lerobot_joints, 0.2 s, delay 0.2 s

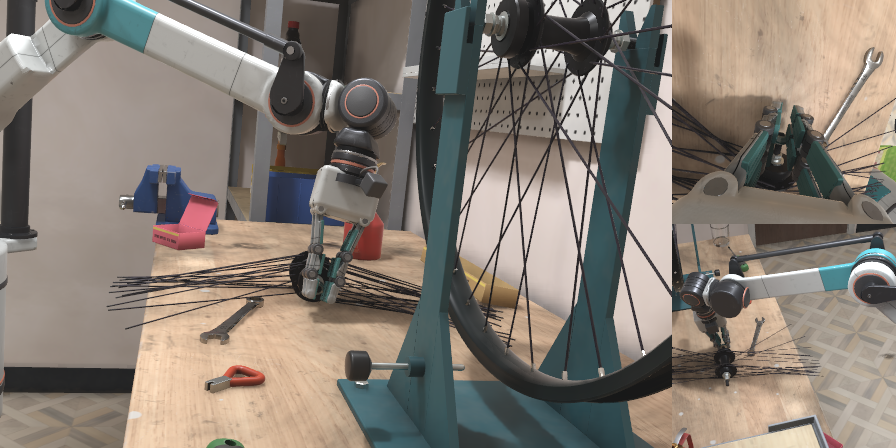R joints -14 51 108 -16 95 -118, 795 122 43, -2 -28 -96, -75 -63 20, 14. Torso joints 18. Camera 1303 -672 275, -52 84 -15, 84 54 10
{"j1.pos": -14.0, "j2.pos": 50.8, "j3.pos": 108.2, "j4.pos": -15.6, "j5.pos": 94.5, "j6.pos": -117.9, "grip.pos": 12, "t1.pos": 18.2}

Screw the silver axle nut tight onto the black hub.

{"j1.pos": -16.6, "j2.pos": 68.1, "j3.pos": 97.1, "j4.pos": -25.6, "j5.pos": 113.6, "j6.pos": -122.0, "grip.pos": 20, "t1.pos": 18.2}
